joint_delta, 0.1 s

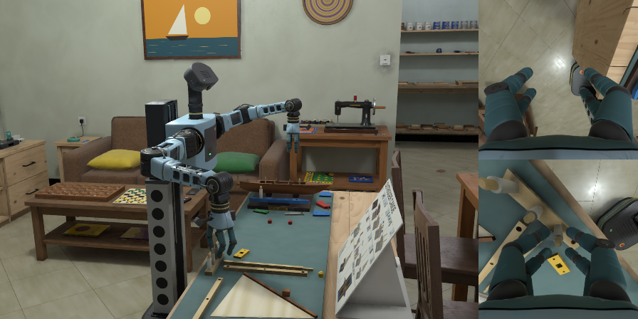R joints 93 100 -98 78 90 -85 -157, 319 -652 46, 0 0 -100, -71 71 0, 22, tips 19 -19 131, 19 19 131, -19 19 131, -19 -19 131. L joints 99 77 -86 102 -85 102 -64, 440 394 161, 0 0 -100, 1 -100 0, 74, tips 19 45 131, 19 -45 131, -19 -45 131, -19 45 131. Torso joints 609. Base. Camera 694 -2080 687, -21 95 -23, 98 21 -2

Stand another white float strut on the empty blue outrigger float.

R500500500502500500502494t500505500i500494500m500495500r500505500 L500500500500500500500501t500500501i500500500m500499500r500500500 B500500500
